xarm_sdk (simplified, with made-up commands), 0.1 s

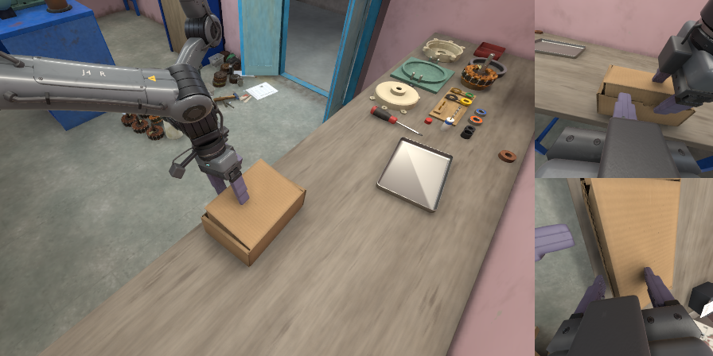R 506 -27 875, 35 1 -94, 94 2 35, 70. L 447 56 885, 97 2 -24, 2 -100 0, 0. Base. Camera 814 -288 1409, -39 51 -77, 78 63 2
right.set_servo_cartesian([506.4, -27.5, 875.1, 159.5, -0.2, 91.1])
right.set_gripper_position(636)
left.set_servo_cartesian([446.6, 55.7, 884.8, -179.9, -76.1, 1.1])
left.set_gripper_position(0)
base.move(0.0, 0.0, 0.0)

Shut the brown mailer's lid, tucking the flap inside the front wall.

right.set_servo_cartesian([504.5, -27.3, 859.1, 159.7, -0.2, 91.1])
left.set_servo_cartesian([446.6, 55.5, 884.1, -179.8, -76.2, 1.1])
left.set_gripper_position(1)
base.move(0.1, 0.1, 0.0)
